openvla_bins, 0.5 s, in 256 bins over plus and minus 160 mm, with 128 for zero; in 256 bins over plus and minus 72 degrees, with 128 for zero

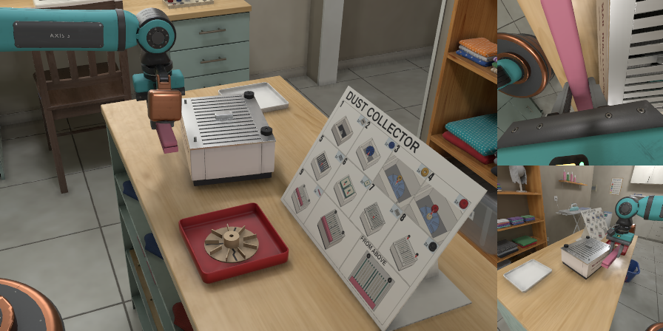R -205 -103 1356, 0 84 54, 96 -15 24, 31. Camera 775, 1 -84 -54

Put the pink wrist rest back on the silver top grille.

164 117 145 128 132 131 1
